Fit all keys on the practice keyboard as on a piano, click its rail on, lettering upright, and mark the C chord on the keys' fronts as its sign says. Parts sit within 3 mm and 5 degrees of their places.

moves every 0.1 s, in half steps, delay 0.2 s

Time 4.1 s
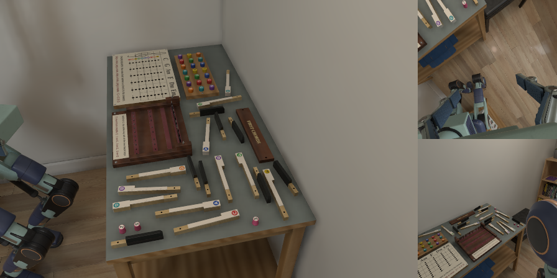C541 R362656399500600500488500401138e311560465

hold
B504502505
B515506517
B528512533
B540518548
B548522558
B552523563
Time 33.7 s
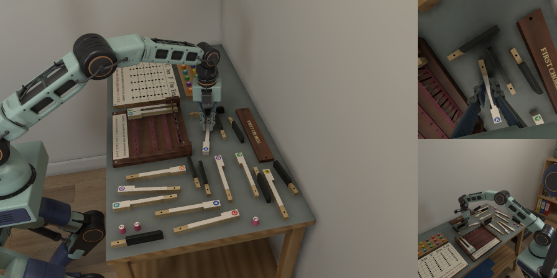C541 R497701503500600500600500496012e427606456

R500498500
R500486500
R500468500
R500444500
R494428502500504500500
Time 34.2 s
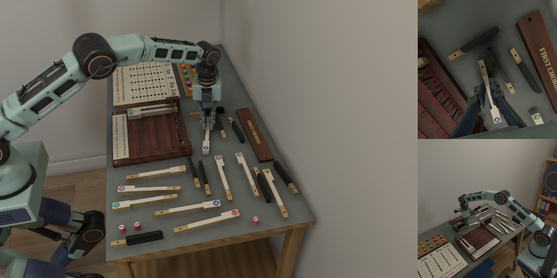C541 R498698503500600500600500496012e426605455

R469422510500526502500
R441430521500550502500
R422456528500566500500
R412480531500576500500
R406494533500580502500
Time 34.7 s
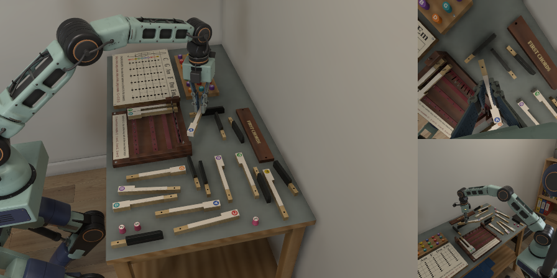C541 R487680507500600501593500464012e417592456

R406498533500582502500
R406502533500582502500
R410508531500578502500
R425516526500564500500
R445524517500548500500
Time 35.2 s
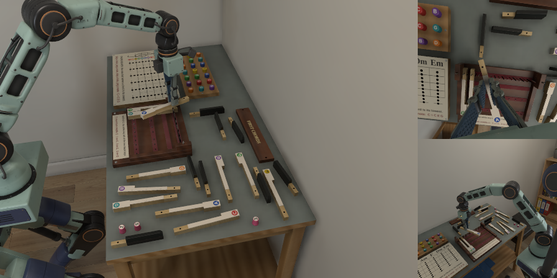C541 R461680516501600501543500410012e399580460

R471526511500528502500
R490522503
R500514500
R500504500500500500500
hold
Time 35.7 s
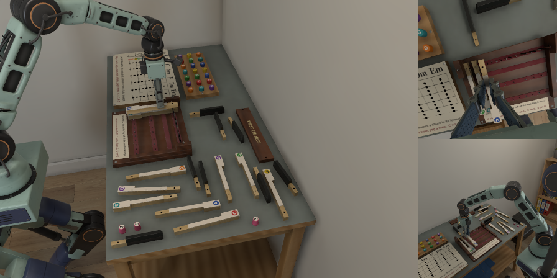C541 R454686518500600500521500402012e396579462

hold
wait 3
R500502500
R502506500
R502510500498498502500
R502510500
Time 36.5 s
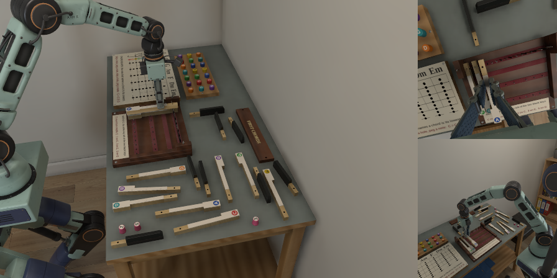C541 R454686518500600500521500402012e396579462

R500510500500500500500
R500510500
R500510500
R500510500
R500512500
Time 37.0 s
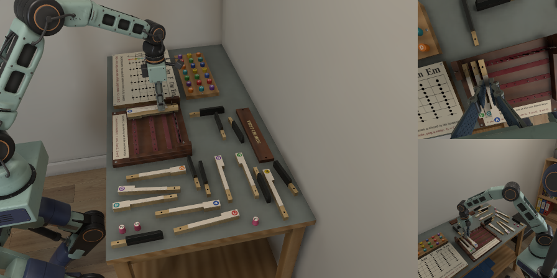C541 R454689518500600499522500402012e397581463

R500512500
R500510500
R500508500
R500510500500500502500
R500510500
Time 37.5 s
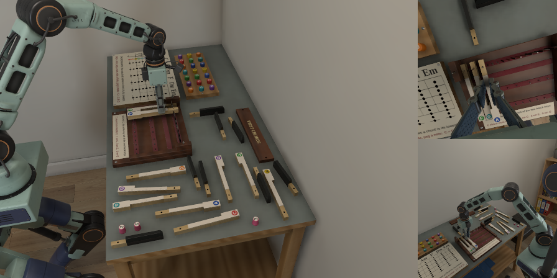C541 R454692518500600499522500402012e398581464

R500508500500502502500
hold
hold
hold
R500500500500500500512
hold
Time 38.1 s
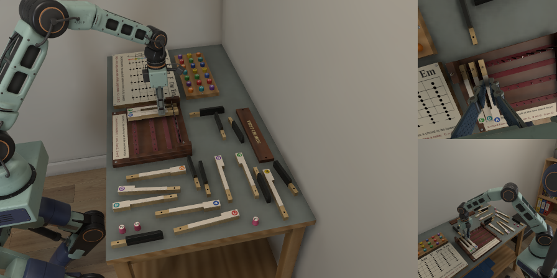C541 R454694518499600499521500402012e399582465

hold
hold
R500494496
R501486488
R504482466500502500500
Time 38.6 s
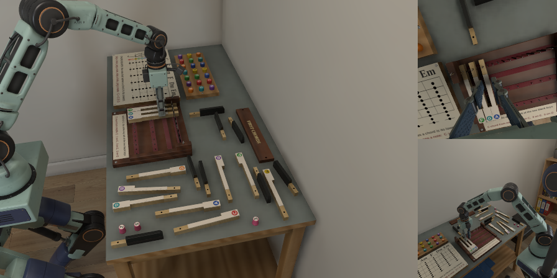C541 R454693518499600499521500402024e399582464

R505484438500504500500
R509488412500504500500
R510492392500506500500
R512496380500506500500
R510498376500506500500
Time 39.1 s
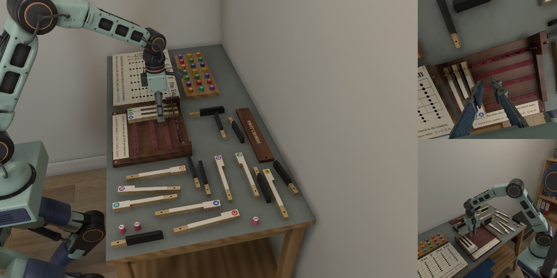C541 R456690499499600500517500402024e395575454

R511500374498506500500
R510500378498506500500
R510500376498508500500
R510500378498508498500
R512502380498506498500
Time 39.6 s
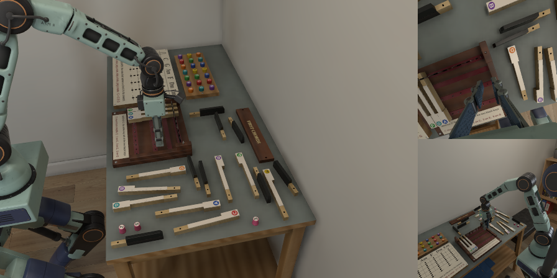C541 R458689465499600500511500401024e391568439

R510504376500506500500
R510506388500506500500
R507510408498504500500
R505514440498502500500
R504516466498502500500
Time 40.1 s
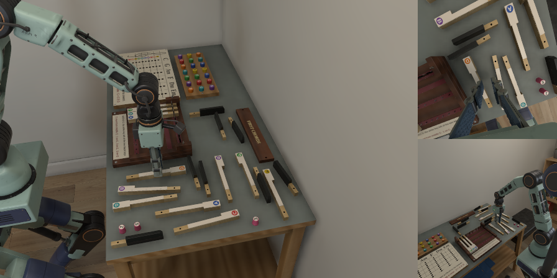C541 R460691435500600500506500400024e391566430

R503514488
hold
hold
hold
R500500500
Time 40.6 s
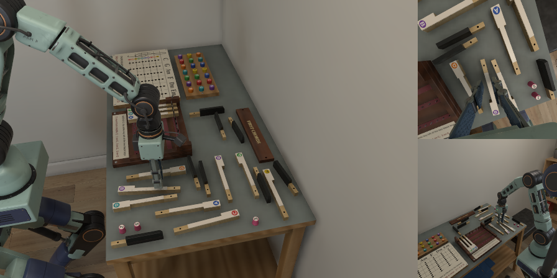C541 R461693430500600500505500400024e393567429

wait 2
R498508500
R498518498
R498522498
R500520498
R500520500
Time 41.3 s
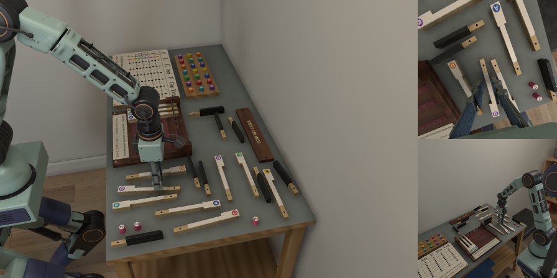C541 R460697430500600500505500400024e394568429

R500520500
R500512500
hold
hold
R500500500500500500476
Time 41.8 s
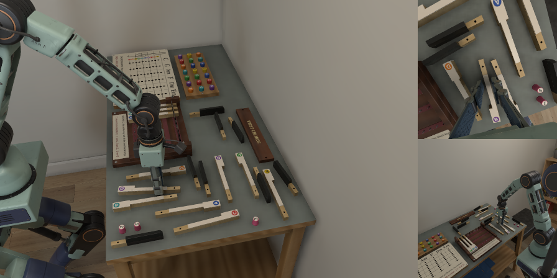C541 R460700430500600500505500400024e396569430

hold
hold
hold
hold
hold
R500498500
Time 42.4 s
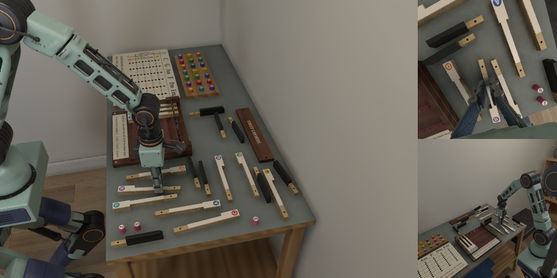C541 R460700430500600500505500400012e396569430

R500486500
R500468502
R499446514
R498432534500498500500
R494436570500496500500
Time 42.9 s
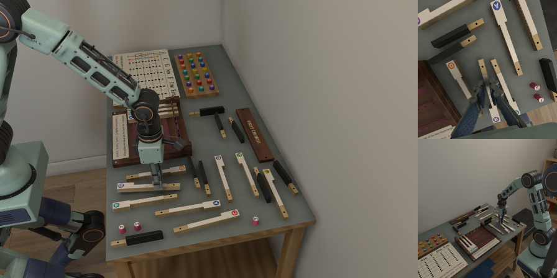C541 R460693431501600500505500400011e392567429

R493450602500494500500
R492470620500492500500
R492486624500492502500
R491494628502494502500
R491500626502494500500
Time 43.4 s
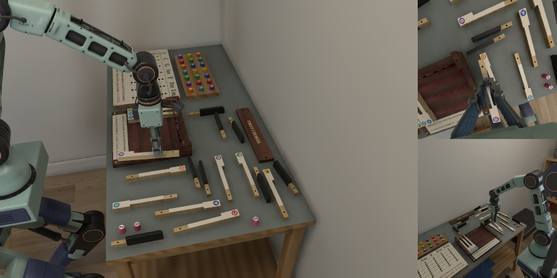C541 R459682458501600499511499401011e387566435

R489500628502492500500
R489502628502492500500
R489504628502492500500
R490506624502492498500
R490508606502494498500
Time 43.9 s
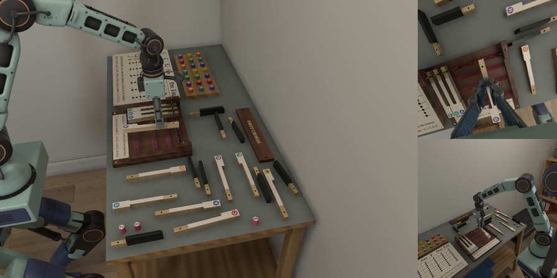C541 R457682493500600499518499402011e392571448

R494510580502496500500
R497514548
R499516522
R500510508
hold
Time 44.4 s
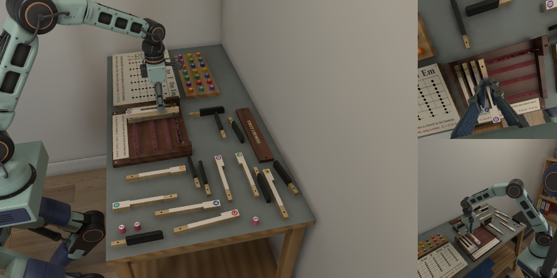C541 R455685512500600500521500402011e396577458

hold
hold
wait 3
R500502498500498500500
R502504498
R502506498500498500500
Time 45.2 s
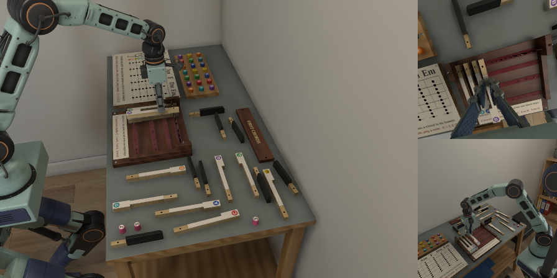C541 R455686512500600500521500402011e396577458

R500508500
R500510500
R500512500
R500512500
R500510500
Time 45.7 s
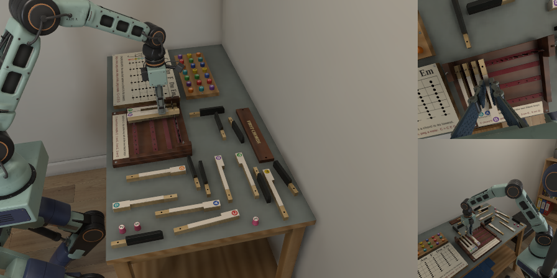C541 R455688512500600500522500402011e397578459

R500512500
R500512500
R500512500
R500510500
R500510500
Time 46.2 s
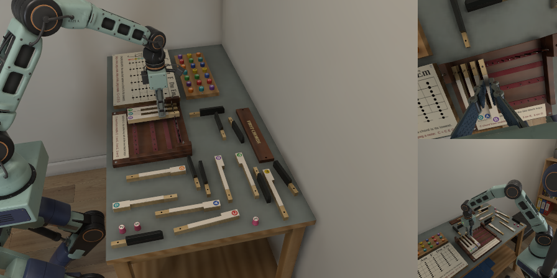C541 R455691512500600500522500402011e398579459

R500510500500502500500
R500508502500504500500
R500504500
hold
hold
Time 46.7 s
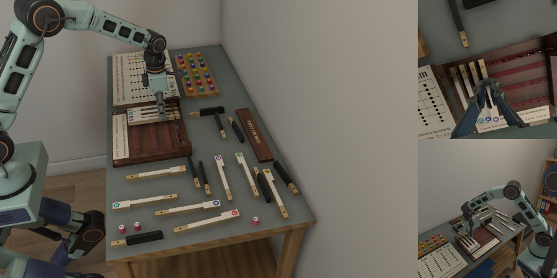C541 R455694512500600500520500402011e399579460

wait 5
R500498498500500500513
hold
hold
hold
R502492500
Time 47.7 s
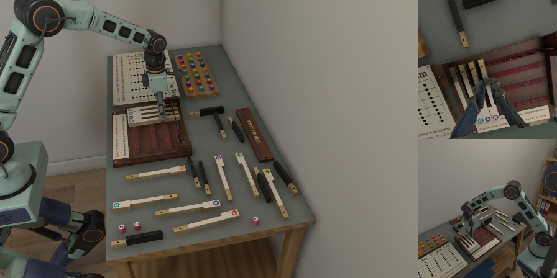C541 R455693511500600500521500402025e399579460

R502478496500502500500
R507466478500516500500
R515464451500538500500
R524470423500558500500
R529480401500574500500
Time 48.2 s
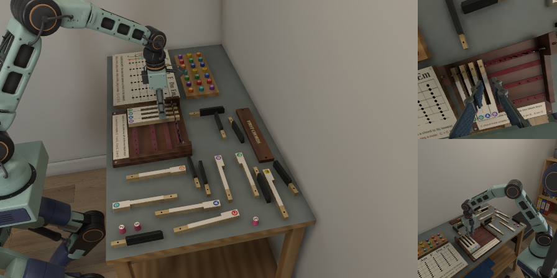C541 R456688508501600500512500401025e396576456

R534490388500586500500
R536496386500588502500
R536500388498586502500
R536500386498586500500
R536500386498588500500
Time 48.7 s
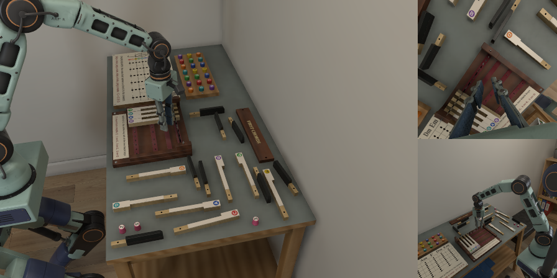C541 R465684480500600500442500419025e394572448

R536500384498588500500
R536500386498586500500
R534500386500586500500
R536500388500586500500e524512493
R536500388498588500500
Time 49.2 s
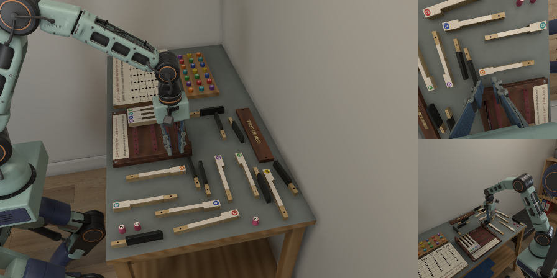C541 R474684448500600499401500488025e398572443

R536500390498586500500
R536500388498586498500
R536504388498586498500
R536510390498586500500
R533520400500578500500
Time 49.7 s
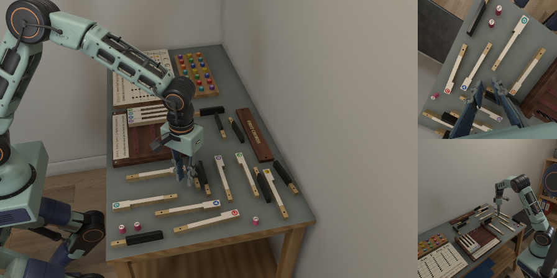C541 R484684417500600499424500565025e408578439

R526532421500560498500
R517536451498536498500
R507532478498516500500
R502520496
R500508502
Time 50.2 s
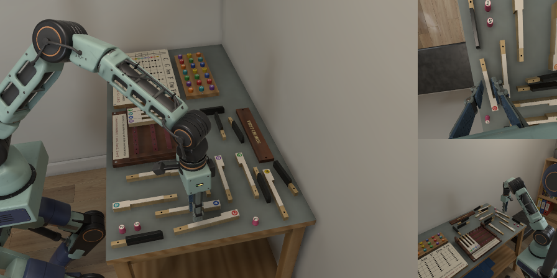C541 R490691396499600499471500596025e420587435

hold
hold
hold
hold
R498510500
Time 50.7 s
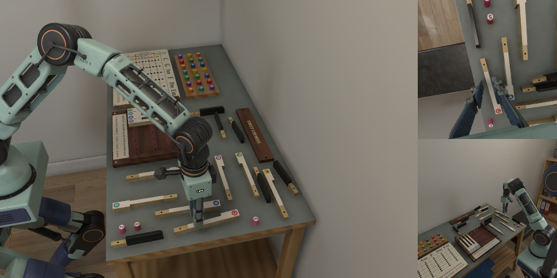C541 R490693396499600499471501596025e420588435

R498518502
R498522502
R498520502
R500522500
R500520500
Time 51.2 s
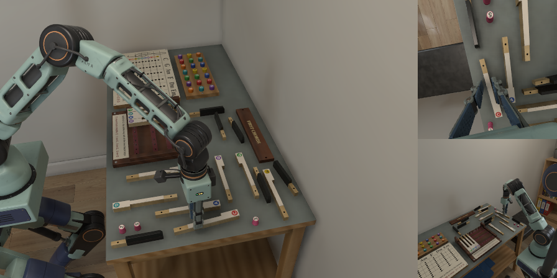C541 R490697397499600499470501596025e421589435

R500512500
R500504502
hold
hold
R500500500500502500475
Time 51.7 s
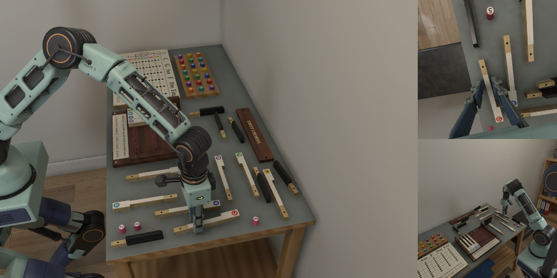C541 R490700397499600499471501596025e422590436

hold
hold
hold
hold
hold
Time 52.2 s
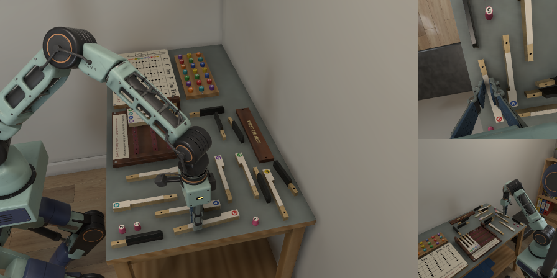C541 R490700397499600499471501596013e422590436

R500496500
R500484500
R500468500500498500500
R498444506500494500500
R495426520500484500500
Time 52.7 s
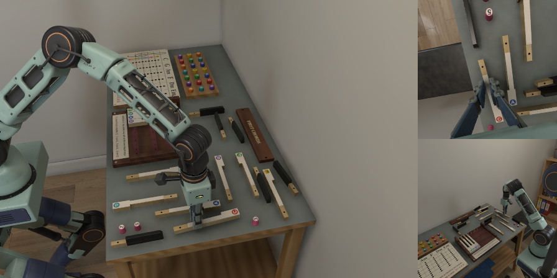C541 R490697397499600499471501596012e421589436

R483424549500462500500
R474438579502438500500
R469460597500424500500
R469480601500420502500
R467494602500418502500
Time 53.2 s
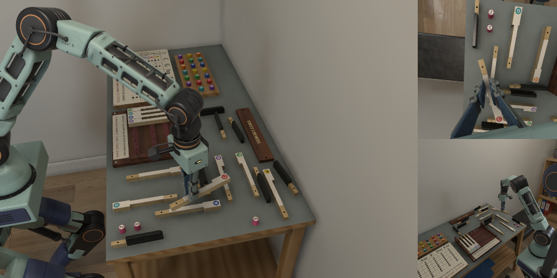C541 R485680413500600499433501574012e407577439

R466498604500416502500
R466500604500418500500
R468500604502418500500
R468500604502418500500
R466500604500416502500
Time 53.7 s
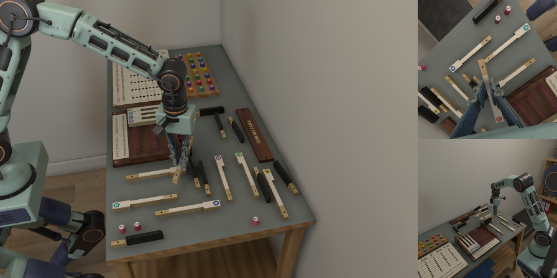C541 R476679441501600499400501505012e396571442

R468500604500416502500
R469500602502418500500
R466500604502418500500
R466500606502416500500
R469502604500418502500
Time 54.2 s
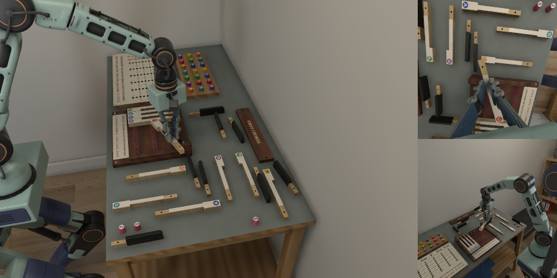C541 R467679470501600499427500432012e392570446

R468502606500418500500
R466504606502418500500
R467508600502420500500
R474516585502432500500
R478522567502448500500
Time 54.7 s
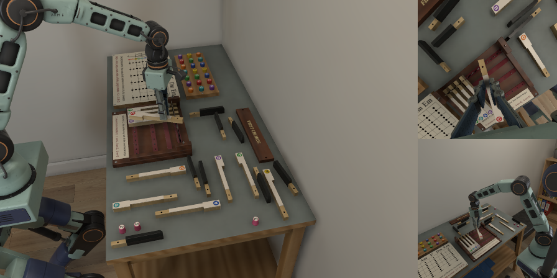C541 R459680499501600499496499400012e393573453

R488524537502470500500
R497522514500490500500
R500514502
hold
hold
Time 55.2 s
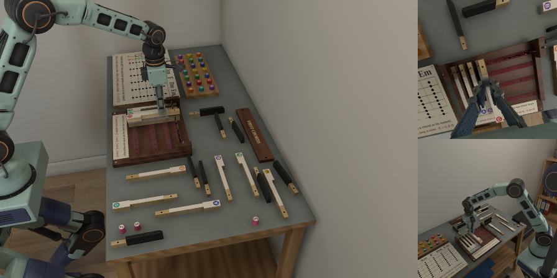C541 R456686508501600500521499402012e395576457

hold
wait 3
R500502500
R500504500500498500500
R500508500
R500510500
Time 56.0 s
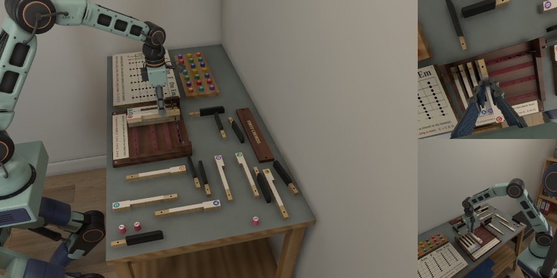C541 R456686508501600500521500402012e395576457

R500510500
R500510498
R500512498
R500512500
R500512500
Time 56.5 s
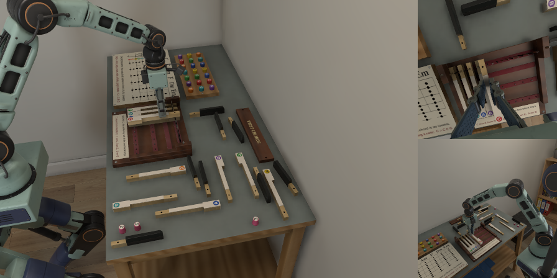C541 R456689508501600500522500402012e396577458

R500512498
R500512498
R500510498
R502510500
R500512500500502502500
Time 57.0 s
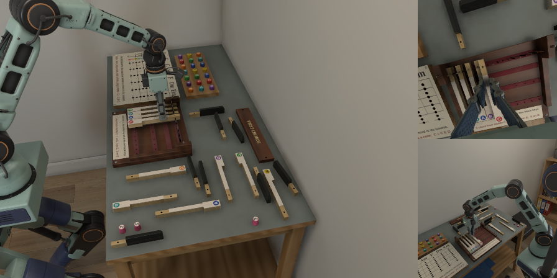C541 R456692508501600500522500402012e397578459

R500510500
R500504500500502500500
hold
hold
R500498498500500500513
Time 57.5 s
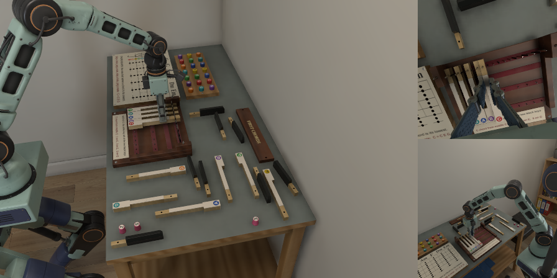C541 R456694508500600500521500402012e398579459

hold
R500500500
hold
R500496498500496500500
R500486492500490500500
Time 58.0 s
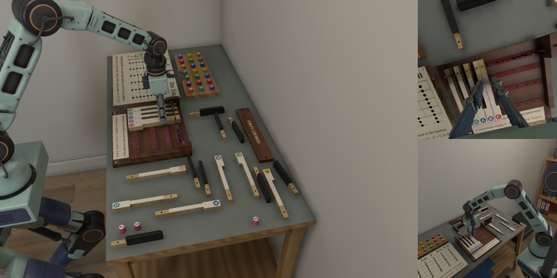C541 R456694508500600500521500402026e398579459

R499480482500474500500
R496484468500452500500
R495490452500430500500
R495494440500416500500
R495496434500408500500
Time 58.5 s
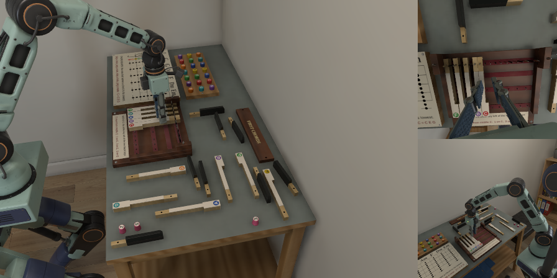C541 R455690499500600500561500420026e397575452

R493498434500404500500
R494498432498400500500
R493500434498402500500
R494500432498402500500
R492500431500404502500
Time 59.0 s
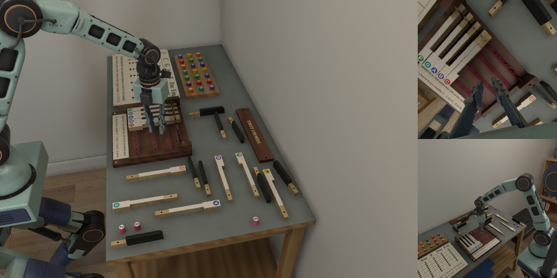C541 R454689483500600500600500490026e395570439

R492500431500402502500
R494500432500402500500
R493500434498404500500
R494500432498404500500
R494502432500404500500
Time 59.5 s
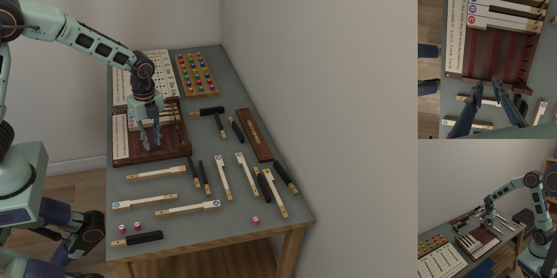C541 R451689464500600500568500573026e391566427

R492504431500404500500
R493506438498412500500
R495510450498426502500
R496514466500448502500
R497518482500472500500
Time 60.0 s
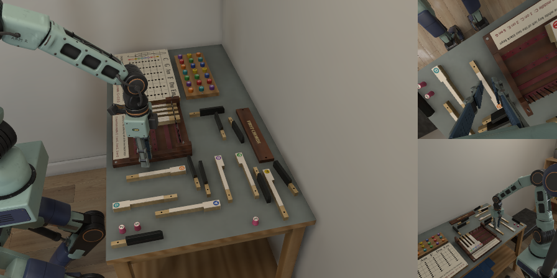C541 R449691447499600500492500600026e388565419

R500514492
R500506498498496500500
hold
R500500502500500500500
R500500500
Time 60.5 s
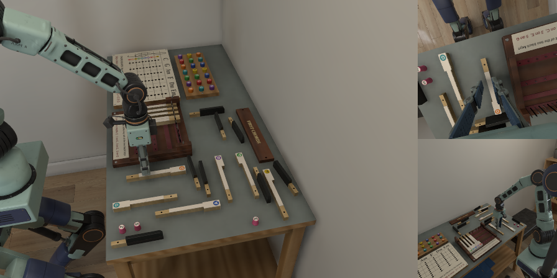C541 R449693444499600499478501598026e389566418

hold
hold
R500508502
R500518502
R500522502
R498520502502500500500
